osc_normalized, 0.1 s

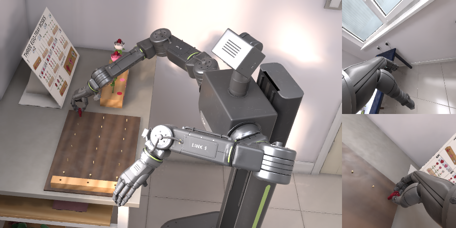R 523 -461 50, 0 0 -100, 93 -38 0, 9, tips 13 29 104, 20 51 105, 5 49 105, -8 34 54, -18 33 49. L 484 272 352, 0 0 -100, -94 -34 0, 81, tips 13 10 103, 18 -89 104, 3 -90 105, -11 -90 102, -24 -88 86. Base. Camera 726 1116 1402, -28 -71 -65, -95 29 10

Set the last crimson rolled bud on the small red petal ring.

[0.001, 0.000, 0.025, 0.000, 0.000, 0.000, 1.00, 0.000, 0.000, 0.000, -0.002, -0.010, 0.002, 0.000, 0.000, 0.000, 0.000, 0.000, 0.000, -0.001, 0.004, -0.006, 0.000, 0.000, 0.000, 0.000, 0.000, 0.000, -1.00, 0.000, 0.000, 0.000, 0.000, 0.000, 0.000, 0.000, 0.000, 0.000, 0.000, 0.000, 0.000, 0.000, 0.000, 0.000, 0.000, 0.000, 0.000]
